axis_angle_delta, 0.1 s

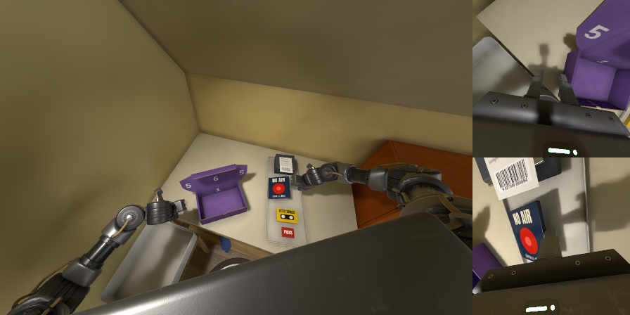R 475 -439 62, 33 15 -93, -33 -91 -26, 0. L 467 178 138, 43 -10 -90, 6 -99 14, 30. Base. Camera 124 -19 876, 61 -15 -78, -24 -97 0

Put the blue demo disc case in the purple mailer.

right position: 0.3 1.2 2.2; rotation: 0.94 -0.34 0.00 9.0
left position: 0.0 0.0 0.1
